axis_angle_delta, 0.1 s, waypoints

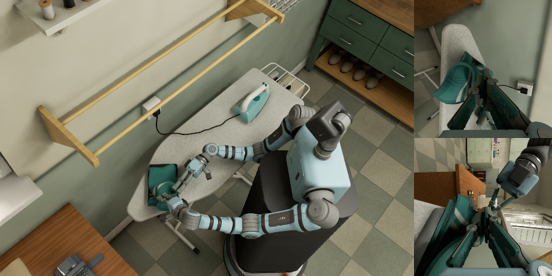R 549 -22 996, 63 76 -17, 11 13 99, 4. L 615 22 998, 50 -65 -57, 29 -49 82, 0. Camera 568 733 2571, -8 -54 -84, -100 4 7

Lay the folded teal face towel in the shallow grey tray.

right position: 0.1 -0.3 0.2; rotation: -0.69 0.72 0.11 0.8; gripper: 0.6
left position: -1.8 2.7 0.5; rotation: -0.33 0.73 0.60 0.4; gripper: 1.5
